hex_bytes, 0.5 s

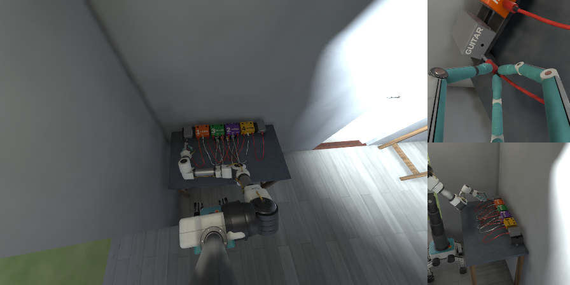R -227 1086 547, -11 59 80, 9 81 -58, 9, tips 0 -18 200, 8 1 197, -7 1 197. Base. Camera 1188, 0 88 47, 100 0 0

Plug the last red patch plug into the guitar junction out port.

8267EB832816840836F24800800800800800800800800800800800800
